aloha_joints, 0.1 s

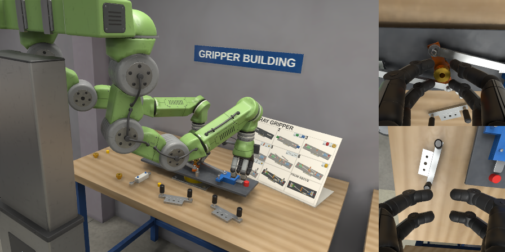R joints 30 -12 60 70 107 162 69, 429 -400 1010, 0 1 -100, 99 14 0, 22, tips 19 -19 131, 18 19 130, -18 19 130, -18 -20 130. L joints -34 39 31 17 147 105 -89, 565 -126 946, 0 0 -100, 0 -100 0, 22, tips 19 19 147, 18 -19 147, -18 -19 147, -18 19 146. Torso joints 817. Base. Camera -524 -773 1534, 80 51 -32, 55 -84 4
[-0.589, 0.686, 0.544, 0.290, 2.563, 1.833, -1.560, 0.17, 0.019, 0.019, 0.147, 0.018, -0.019, 0.147, -0.018, -0.019, 0.147, -0.018, 0.019, 0.146, 0.529, -0.210, 1.048, 1.213, 1.875, 2.834, 1.204, 0.18, 0.019, -0.019, 0.131, 0.018, 0.019, 0.130, -0.018, 0.019, 0.130, -0.018, -0.020, 0.130, 0.817, 0.000, 0.000, 0.000]

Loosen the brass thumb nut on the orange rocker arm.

[-0.589, 0.679, 0.549, 0.293, 2.563, 1.833, -1.560, 0.16, 0.019, 0.017, 0.147, 0.018, -0.017, 0.147, -0.018, -0.016, 0.147, -0.018, 0.017, 0.146, 0.529, -0.209, 1.048, 1.213, 1.875, 2.834, 1.204, 0.18, 0.019, -0.019, 0.131, 0.018, 0.019, 0.131, -0.018, 0.019, 0.130, -0.018, -0.020, 0.130, 0.817, 0.000, 0.000, 0.000]
